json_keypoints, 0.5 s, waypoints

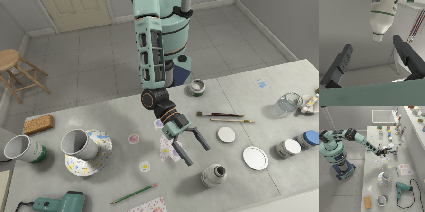R 705 554 156, 38 91 -17, -89 31 -34, 80. Camera 875 542 665, -43 -31 -85, -53 85 -4
{"arm": {"points": [659.8, 444.9, 177.1, 749.6, 538.7, 173.2, 661.0, 569.3, 139.5]}}

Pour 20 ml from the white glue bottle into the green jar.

{"arm": {"points": [625.0, 460.6, 143.7, 725.5, 539.2, 119.1, 638.3, 587.3, 118.3]}}
